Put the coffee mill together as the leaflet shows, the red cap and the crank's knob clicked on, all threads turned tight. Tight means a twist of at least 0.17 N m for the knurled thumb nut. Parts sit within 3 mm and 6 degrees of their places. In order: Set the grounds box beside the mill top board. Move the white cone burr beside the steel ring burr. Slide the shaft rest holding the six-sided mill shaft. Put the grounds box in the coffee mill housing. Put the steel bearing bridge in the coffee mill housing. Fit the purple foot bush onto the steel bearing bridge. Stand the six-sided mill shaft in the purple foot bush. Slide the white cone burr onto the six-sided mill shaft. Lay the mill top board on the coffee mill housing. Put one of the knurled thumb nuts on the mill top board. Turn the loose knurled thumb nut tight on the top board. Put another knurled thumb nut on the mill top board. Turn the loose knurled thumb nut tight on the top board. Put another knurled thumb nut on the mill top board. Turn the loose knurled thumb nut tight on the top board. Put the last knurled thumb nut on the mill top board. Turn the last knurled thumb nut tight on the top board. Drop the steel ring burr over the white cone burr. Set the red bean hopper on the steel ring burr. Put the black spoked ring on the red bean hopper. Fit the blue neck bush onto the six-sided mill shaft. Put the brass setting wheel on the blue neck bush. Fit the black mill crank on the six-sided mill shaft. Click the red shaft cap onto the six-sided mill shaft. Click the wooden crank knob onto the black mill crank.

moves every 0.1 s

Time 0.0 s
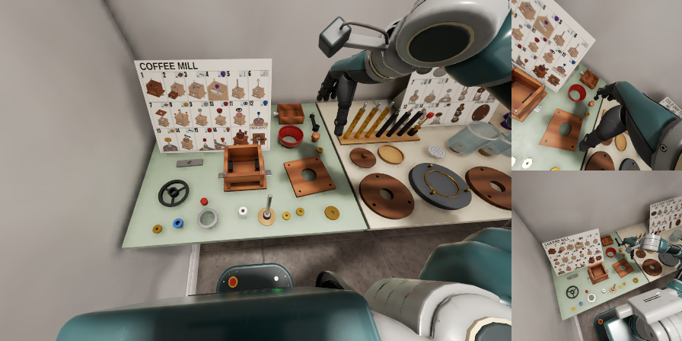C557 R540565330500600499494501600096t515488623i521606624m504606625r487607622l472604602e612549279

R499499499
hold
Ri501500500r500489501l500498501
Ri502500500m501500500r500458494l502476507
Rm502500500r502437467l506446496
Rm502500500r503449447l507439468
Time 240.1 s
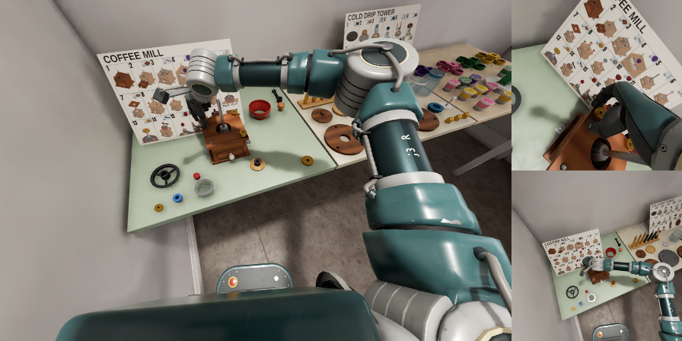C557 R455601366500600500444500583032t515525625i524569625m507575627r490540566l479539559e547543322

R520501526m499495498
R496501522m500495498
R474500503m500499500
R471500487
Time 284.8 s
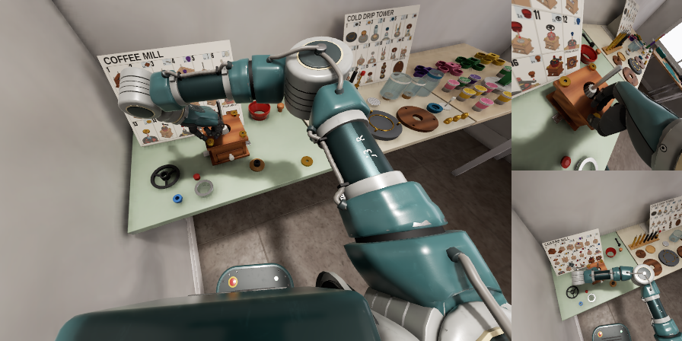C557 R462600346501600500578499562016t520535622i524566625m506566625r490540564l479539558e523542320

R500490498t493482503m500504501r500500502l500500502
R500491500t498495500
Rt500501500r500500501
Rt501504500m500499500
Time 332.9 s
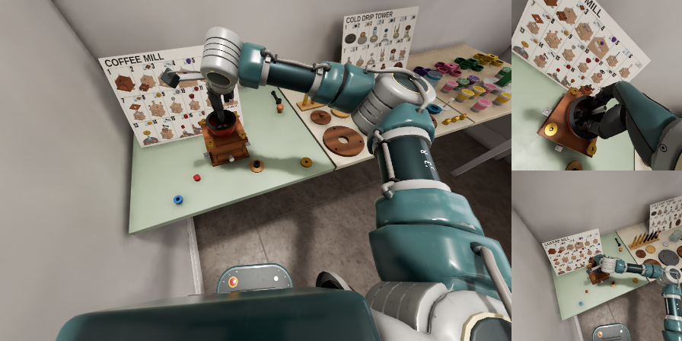C557 R471588359500600500468500595032t516524624i524571625m506570625r490543557l478541551e560553320

R499475499r500499504l500499504
R499472499r500499503l501499503
R499474499r500497504l501500505
R499483499r500498504e499487499
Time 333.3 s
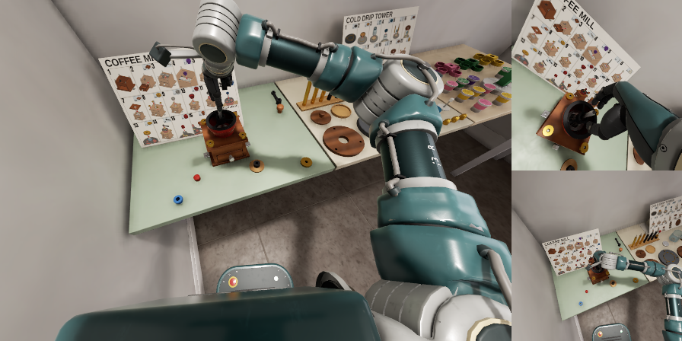C557 R471579360500600500468500595035t515522624i524572625m506572625r490541561l478539555e559548320

R500491499l500500504e501493499
R500497499r500500502
Rr500500502
Rr500500502
hold
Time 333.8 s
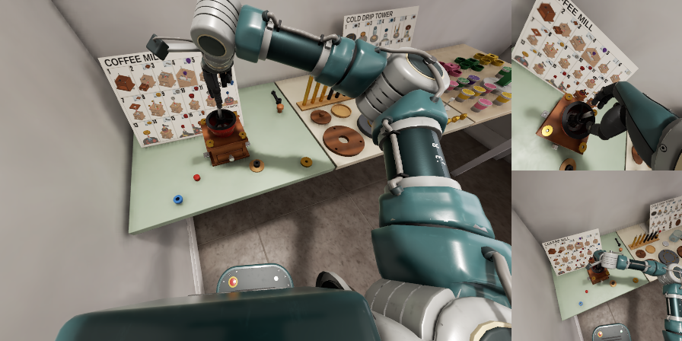C557 R472576360500600500468500595035t515522624i524572625m506572625r490540565l478539559e559545320

hold
R486499491500498500500t500499500i500501500m500501500
R472501482500495500500
R462508469500490500500
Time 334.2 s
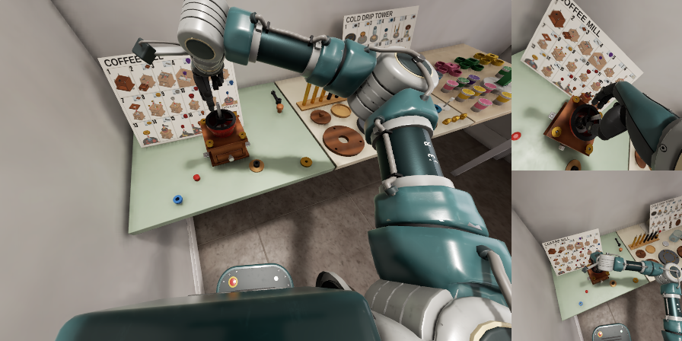C557 R464577355500600500463500593037t515521624i524573625m506573625r490540566l478539559e555545320

R462518459500485500500
R467526452500481500500e486513503
R471531450499479500500e489515502
R475535450499478500500
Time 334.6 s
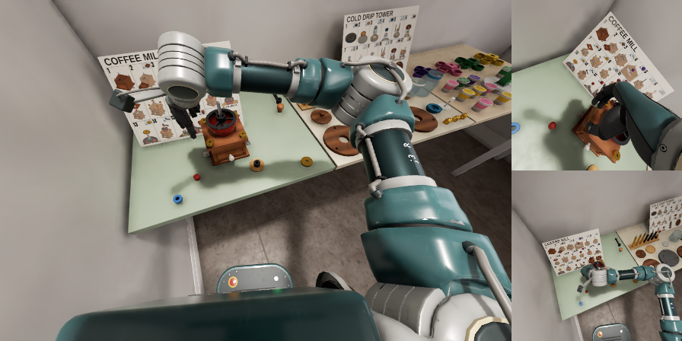C557 R451587336500600500440500580037t515521624i524573625m506573625r490540566l478539559e549548322

R476537451499478500500
R478538453500478500500
R479541454500478500500
R481544456500480500500
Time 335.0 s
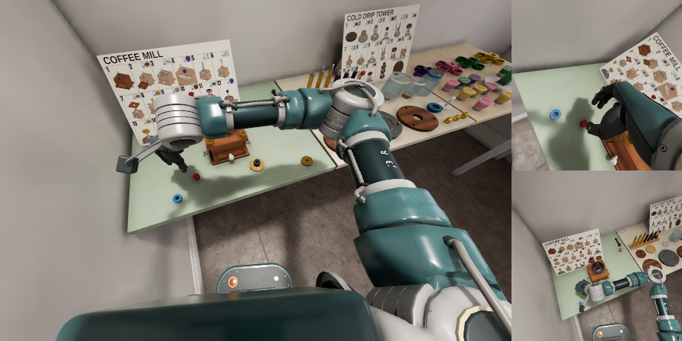C557 R443603317501600500418501557037t515521624i524573625m506573625r490540566l478539559e544558323

R482545459499483500500
R485540468499488500500e485523496
R488531478500493500500e488518496
R494520489e493511497
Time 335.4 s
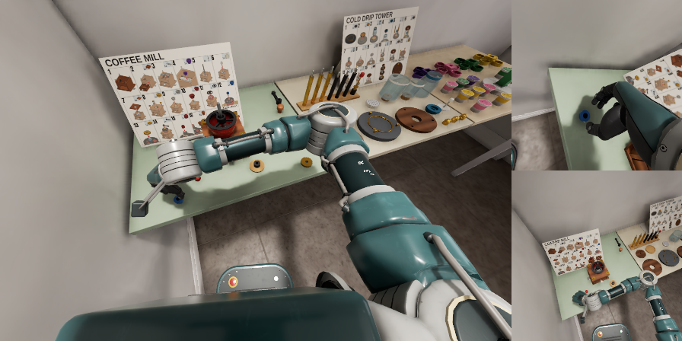C557 R438618306501600499411501545037t515521624i524573625m506573625r490540566l478539559e538570321

R498512495
hold
hold
R499500500
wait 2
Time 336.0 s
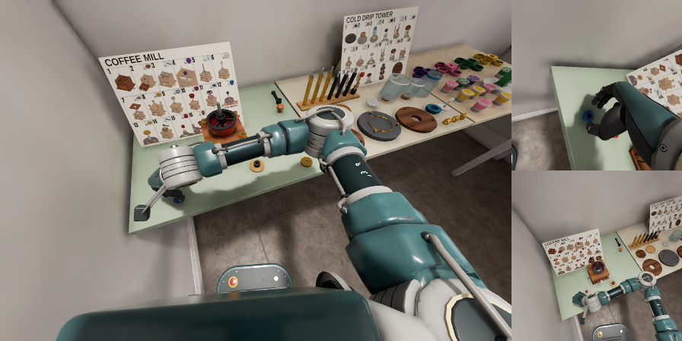C557 R437621305501600499410501544037t515521624i524573625m506573625r490540566l478539559e538572321

hold
R500505499
R500511498
R501514499
R500513499
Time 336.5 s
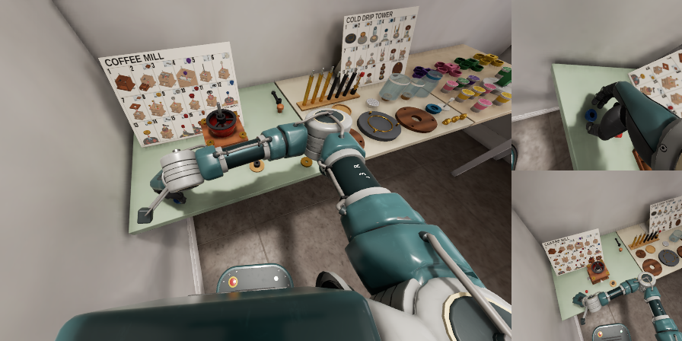C557 R437624305501600499410501544037t515521624i524573625m506573625r490540566l478539559e538574321

R500509499
R499505499
hold
hold
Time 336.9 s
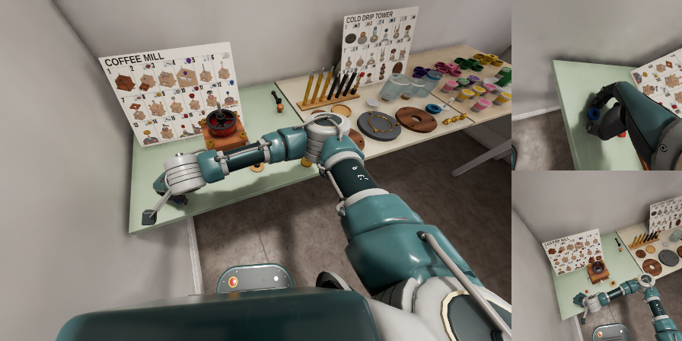C557 R437628305501600499410501544037t515521624i524573625m506573625r490540566l478539559e538576320

hold
Rt500505500i500495500m500495500
hold
Ri500495500m500495500
Rt500504500i500495500m500495500
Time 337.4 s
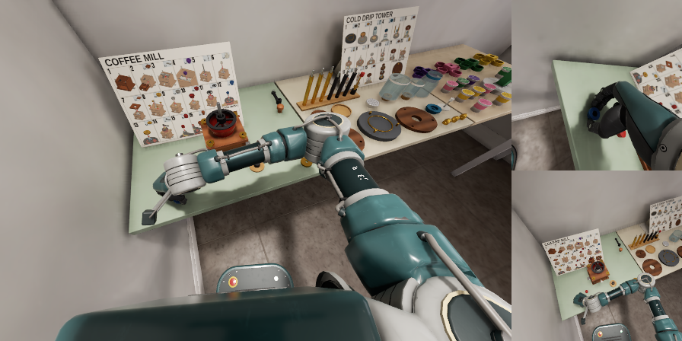C557 R437628305501600499410501544027t516526624i524568625m506568625r490540566l478539559e538576320

Rt499504500i500495500m500495500
Ri500495500m500495500
Rt500499500i499495500m500500499
Rt500502499i499499499m500498499
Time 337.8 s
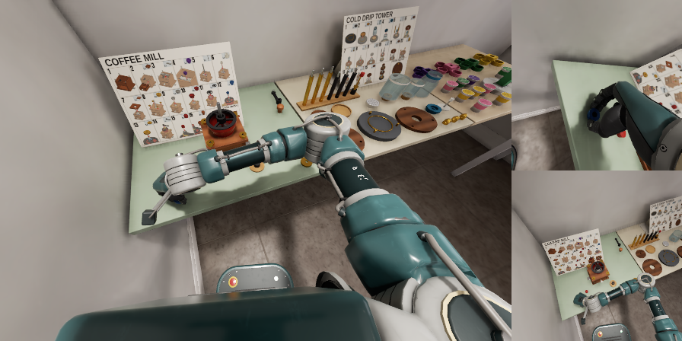C557 R437627305501600499410501544023t515526625i524563626m506565625r490540566l478539559e538575320

Rt501509498i499498499m500496498r500500499
Rt501515496i499497498m500494498r500500497l501500497
Rt501512497
Ri500495499r500500497
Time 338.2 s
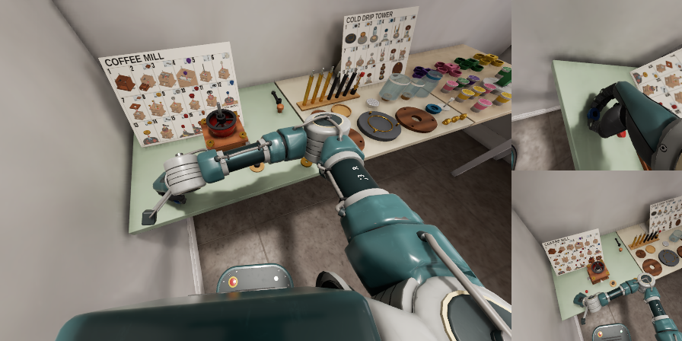C557 R437628305501600499410501544021t515528624i523564625m506565625r490540563l479540557e538576320

Rr500500497l501501498
Rm500494498l501501498
Ri499495499r500500497l500500498
R501493500t501511498m499493498r500501497l500500498
